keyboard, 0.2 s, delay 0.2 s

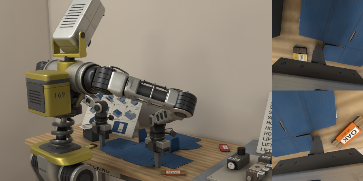R 83 604 1539, 0 100 0, 68 0 -73, 0. L -193 604 1835, 0 100 0, 68 0 -73, 0. Base. Camera 617, 0 17 99, 100 2 0

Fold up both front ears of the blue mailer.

R> a3 r6 w5 i1 j1 L> d4 r6 s4 k1 l1
